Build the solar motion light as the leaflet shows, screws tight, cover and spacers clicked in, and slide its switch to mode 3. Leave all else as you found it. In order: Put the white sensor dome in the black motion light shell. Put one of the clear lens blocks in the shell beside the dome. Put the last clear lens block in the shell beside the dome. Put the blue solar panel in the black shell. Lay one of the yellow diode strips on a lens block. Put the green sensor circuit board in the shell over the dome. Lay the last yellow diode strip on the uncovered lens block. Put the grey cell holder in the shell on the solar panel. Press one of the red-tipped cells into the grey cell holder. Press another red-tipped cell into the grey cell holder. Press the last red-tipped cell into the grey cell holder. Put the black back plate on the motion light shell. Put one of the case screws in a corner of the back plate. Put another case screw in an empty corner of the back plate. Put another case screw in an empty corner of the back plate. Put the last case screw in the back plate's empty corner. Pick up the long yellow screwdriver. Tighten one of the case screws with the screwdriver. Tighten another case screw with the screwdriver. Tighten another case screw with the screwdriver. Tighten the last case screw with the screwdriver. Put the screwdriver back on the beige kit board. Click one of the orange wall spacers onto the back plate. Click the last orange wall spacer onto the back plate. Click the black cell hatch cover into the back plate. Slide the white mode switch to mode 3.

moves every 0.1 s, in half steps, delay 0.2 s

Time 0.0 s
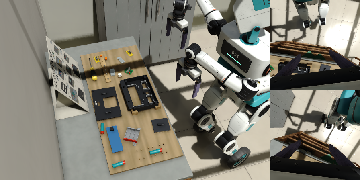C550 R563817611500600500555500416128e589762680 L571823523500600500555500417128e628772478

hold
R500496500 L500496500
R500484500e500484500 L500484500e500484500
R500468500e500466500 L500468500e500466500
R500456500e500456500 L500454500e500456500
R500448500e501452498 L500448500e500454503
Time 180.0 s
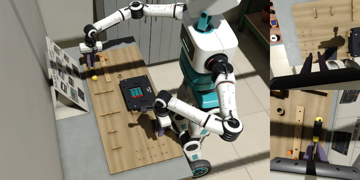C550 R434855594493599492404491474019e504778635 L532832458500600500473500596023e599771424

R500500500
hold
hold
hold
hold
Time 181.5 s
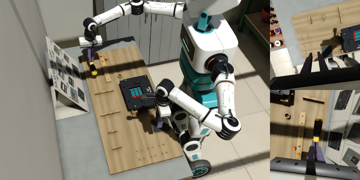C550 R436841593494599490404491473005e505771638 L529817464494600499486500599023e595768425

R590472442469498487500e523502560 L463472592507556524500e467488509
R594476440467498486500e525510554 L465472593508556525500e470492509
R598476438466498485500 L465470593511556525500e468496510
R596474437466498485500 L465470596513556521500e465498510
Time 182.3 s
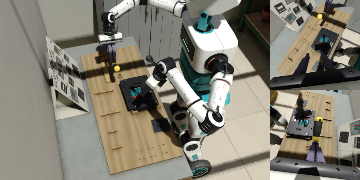C550 R474826569510586450404496474005e514773661 L514802504468591527564500576050e578765429

R583476446470498489500 L476470589521550512500
R570478456475498490500 L482474578521544509500
R545486470484498492500 L488482555515532507500
R521492484491498495500 L492490532509520505500
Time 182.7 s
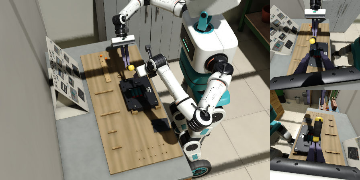C550 R494820557518571432404499473005e519778668 L508795525475582552590500544050e567768434

R509498492 L497496513
hold
R500500500
L500500500500500500500
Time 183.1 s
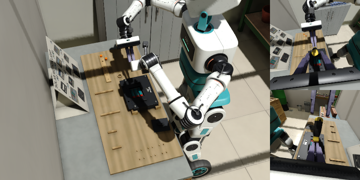C550 R500818553522564427404500472005e520780669 L506793534482576562596500528050e561770437

hold
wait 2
L499504502
L496510507
L496522517e491502505
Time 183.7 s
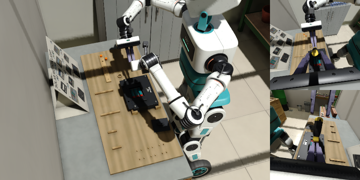C550 R500818553522565427404500472005e520780668 L506793534482576562596500528050e561770437

L494532526e487502510
L492538532
L490540534500498500500
L489540532
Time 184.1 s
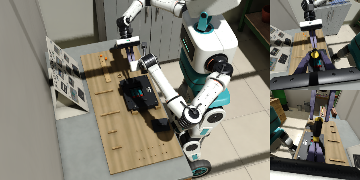C550 R500818553522565427404500472005e520780668 L504798538482577562596500527050e559771439

L490538528
L493526521
L497512510
L499506504
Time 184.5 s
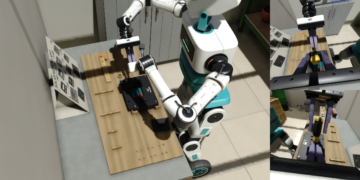C550 R500818553522565427404500472005e520780668 L502807545482577562596500528050e555774442

hold
hold
L501498498500500500460
L501498498500500500460
L500500500500500500460
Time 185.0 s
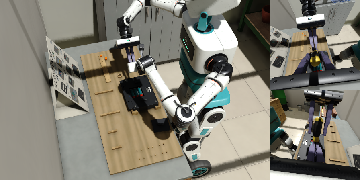C550 R500818553522565427404500472005e520780668 L502808546482577562596500528050e554775443

L500500500500500500463
hold
hold
R502500501499500502500
hold
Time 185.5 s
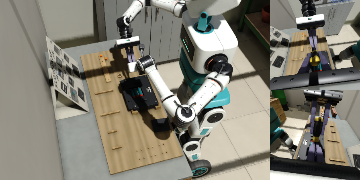C550 R500818553522565427404500472005e520780668 L502808546482577562596500528033e554775443

hold
R500500500500500500515
hold
hold
hold
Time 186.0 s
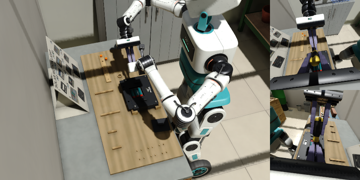C550 R500818553521564427404500472005e521780669 L502808546482577562596500528033e554775443

hold
hold
R502498501
R499494507
R494488516
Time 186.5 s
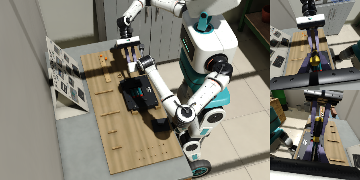C550 R500818553521564427404500472020e521780669 L502808546482577562596500528033e554775443

R489478535
R484472557e527482533
R478484577 L500500500500498500500
R475500591 L498500496498492499500
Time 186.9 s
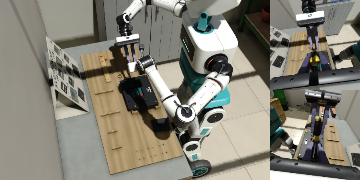C550 R499815557521564427404500472020e523779671 L502808546482577562596500528033e554775443

R475510591 L494500485493470496500
R478514580 L490500471487444494500
R487508554 L490498458483424489500
R494504526 L492500450483412483500
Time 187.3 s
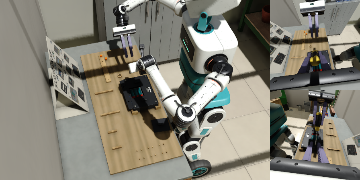C550 R494814576521564426404500473020e531777680 L501808544477578557592499539033e554774442

R496502507 L492500447484404479500
R499502502 L495500447488400477500
L499498448492400475500
L504498449496400473500e470460546
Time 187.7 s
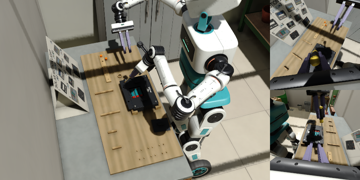C550 R492815583521564426404500472020e534778682 L500808534459588525550499587033e550763447

L507498451502400473500
L507498454508402475500
L507498457511402478500e499484507
L507498459515402479500e511474496
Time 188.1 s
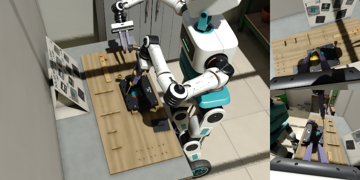C550 R492815583521564426404500472020e534777682 L500808522472596493475499597033e544754456

L505496465518404484500
L503496468520408488500
L503500477516432493500
L500504487508462496500
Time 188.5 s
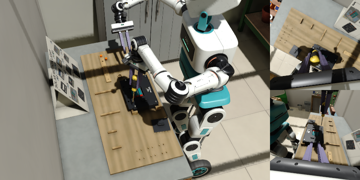C550 R492815583521564426404500472020e534777682 L502807513494600492416500554033e545751455

L499508494503482500500
L500510500
L500506500500500500500
L500504500
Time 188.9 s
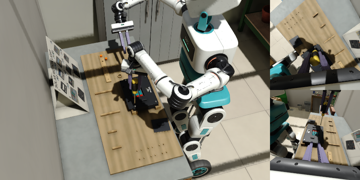C550 R492815583521564426404500472020e534777682 L502808510500600499402500522033e548753451

hold
hold
hold
L502504501
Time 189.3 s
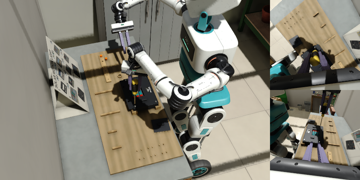C550 R492815583521564426404500472020e534777682 L502809510500600500402500520033e548754451

L504508501
L503510500
L500508500
L500508500
L500510500
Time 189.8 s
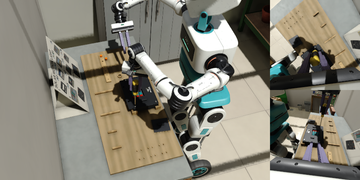C550 R492815583521564426404500472020e534777682 L503811510500600499402500521033e548754451

L500512500
hold
hold
L500510500501548498500
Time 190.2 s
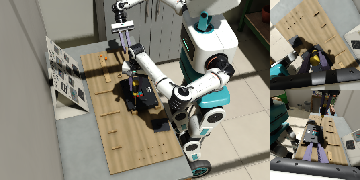C550 R492815583521564426404500472020e534777682 L503811510499600499402500521033e548755451

L500510500501596498500
L500508500500610500500
L502508501500612500500
L501508498501612498500e501510496
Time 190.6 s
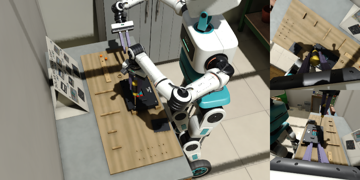C550 R492815583521564426404500472020e534777682 L503811510500600499422500562033e547756451

L501508498501612498500e501510496
L503508500501612498500e501512496
L502508501501614498500
L502508501501614498500
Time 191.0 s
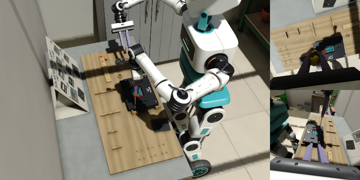C550 R492815583521564426404500472020e534777682 L503811510499600499495501600033e547758451

L503508500501612498500
L503508500501612498500
L501508498501614498500
L500508500500614497500
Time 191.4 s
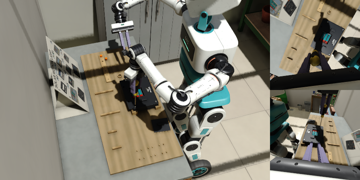C550 R492815583521564426404500472020e534777682 L503811510499600500572501569033e547760451

L500508500500612497500e501496498
L503508500500612497500e505486497
L503508500500612497500e503494500
L501508498500614497500
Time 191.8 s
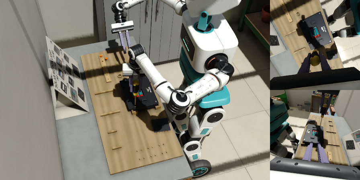C550 R492815583521564426404500472020e534777682 L503811509499600500600501491033e547761451

L501508498500614497500
L501508498500612497500
L500508500500612497500e496504502
L500508500498612499500e502484501
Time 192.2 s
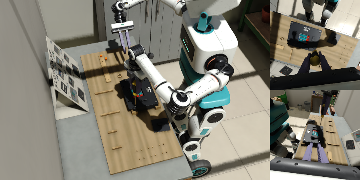C550 R492815583521564426404500472020e534778682 L503811509499600500566501425033e547761450

L502508501498606499500e502488501
L501508498498566499500
L501508498
hold
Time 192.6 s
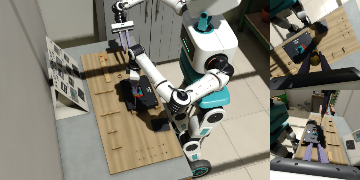C550 R492815583521564426404500472020e534777682 L502812510499600500484500401033e547759451

hold
L500498500
L500492500500494497500
L500490500500454497500
L502496501500410500500
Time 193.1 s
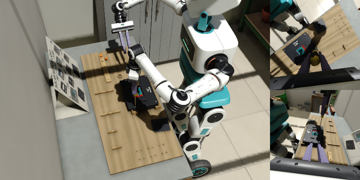C550 R492815583521564426404500472020e534777682 L502811510500600500480500402033e547759451

L502500501500392500500
L500500500500390500500
L498500499500388500500e504486498
L500500500500388500500
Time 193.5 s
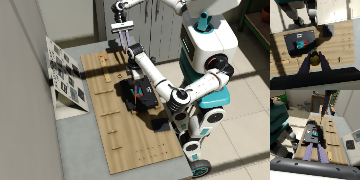C550 R492815583521564426404500472020e534777682 L503810510501600500535500406033e547758451

L500498500500390500500
L500498500500390500500
L500500500500388500500
L500500500500388500500e507484498
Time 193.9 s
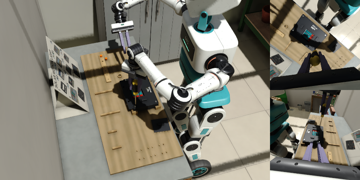C550 R492815583521564426404500472020e534777682 L503810510501600500594500465033e548756451

L500500500500388500500
L500498500500388500500
L502500501500390500500
L500500500500390500500
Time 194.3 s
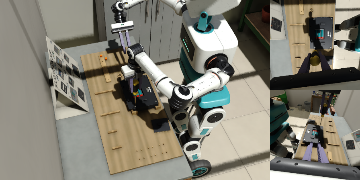C550 R492815583521564426404500472020e534777682 L502810510500600500588500548033e548753451

L500500500500388500500e506480502
L500500500500388500500
L502498501500388500500
L500498500500388500500
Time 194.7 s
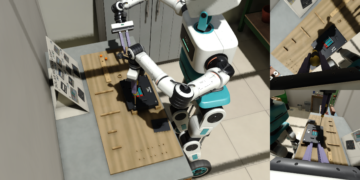C550 R492815583521564426404500472020e534777682 L503811510500600500521500598033e549750451

L500500500500390500500
L500500500498390499500
L500498500498388499500e502480507
L499500502500396500500
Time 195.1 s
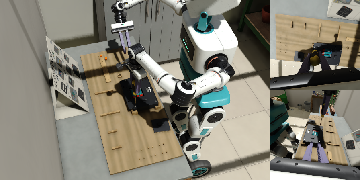C550 R492815583521564426404500472020e534777682 L503811510500600500440499580033e550747451

L500504500500436500500
L502508501500478500500
L500508500
L500508500
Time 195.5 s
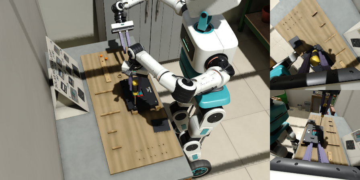C550 R492815583521564426404500472020e534777682 L503811510500600500403500522033e551744452

L500508500
hold
hold
L500508500500548500500
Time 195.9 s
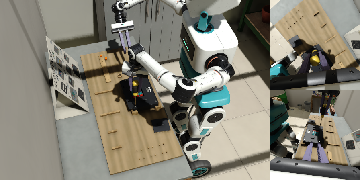C550 R492815583521564426404500472020e534777682 L503812510500600499402500521033e551744452

L500508500500596500500
L500508500501612498500e498518493
L498508499501612498500e499514494
L500508500503612500500
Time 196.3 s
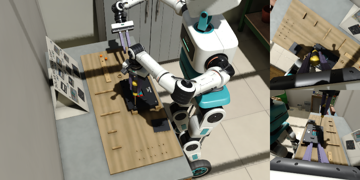C550 R492815583521564426404500472020e534777682 L503812510500600499422500562033e550746452

L500508500502614501500
L500508500502614501500
L500508500501614498500
L500508500501614498500e498514496
